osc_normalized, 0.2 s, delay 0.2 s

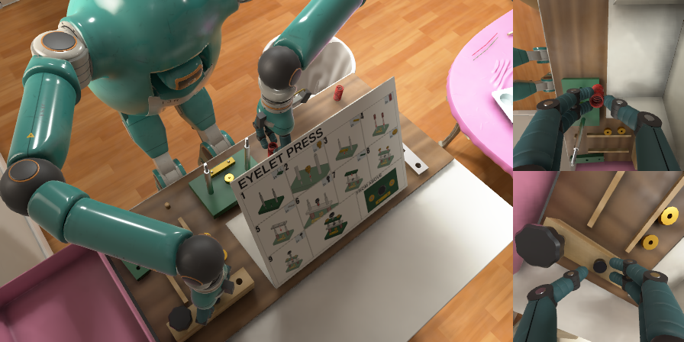R 637 -239 88, 0 0 -100, -59 80 0, 30, tips 0 -24 145, 12 24 147, -12 23 147. L 468 41 171, 0 0 -100, 100 -6 0, 13, tips 0 15 145, 12 -15 146, -12 -15 147. Base. Camera 834 -287 900, -40 31 -86, 60 80 1

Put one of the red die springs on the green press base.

[0.000, 0.000, 0.000, 0.000, 0.000, 0.000, 0.51, 0.000, 0.000, 0.000, 0.000, 0.000, 0.000, 0.000, 0.000, 0.000, -0.121, -0.289, 0.151, 0.005, 0.002, -0.012, 1.00, 0.000, 0.000, 0.000, 0.000, 0.000, 0.000, 0.000, 0.000, 0.000, 0.000, 0.000, 0.000]
